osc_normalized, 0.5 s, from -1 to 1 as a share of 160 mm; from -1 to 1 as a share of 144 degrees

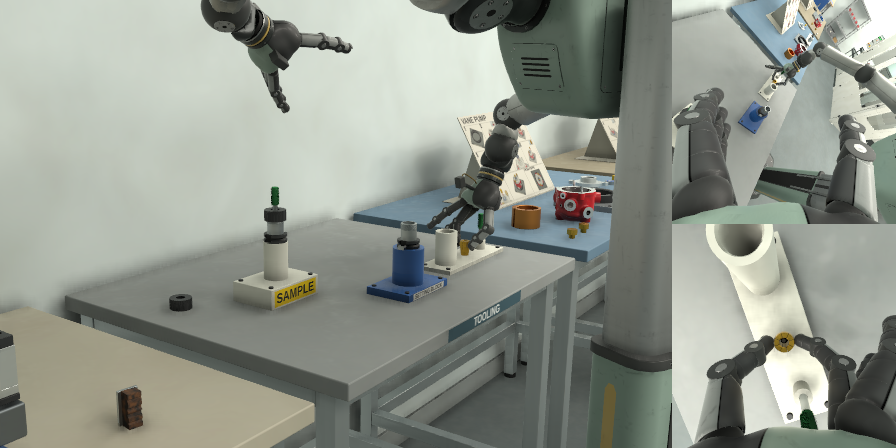R 588 -182 902, -6 44 -89, 99 14 1, 22, tips 0 -20 145, 23 102 129, 0 20 146, -23 100 131. L 440 302 1301, 35 -82 -46, -56 -57 60, 126, tips 0 76 145, 23 -74 147, 0 -74 147, -23 -74 147. Base. Camera -870 998 1369, 85 -48 -22, -50 -87 0

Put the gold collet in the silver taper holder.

[0.000, 0.000, 0.000, 0.000, 0.000, 0.000, 0.93, 0.000, 0.034, -0.008, 0.000, -0.032, 0.026, 0.000, -0.054, -0.015, 0.000, -0.047, 0.040, 0.000, 0.000, 0.000, 0.000, 0.000, 0.000, -1.00, 0.000, 0.000, 0.000, 0.000, 0.000, 0.000, 0.000, 0.000, 0.000, 0.000, 0.000, 0.000, 0.000, 0.000, 0.000]
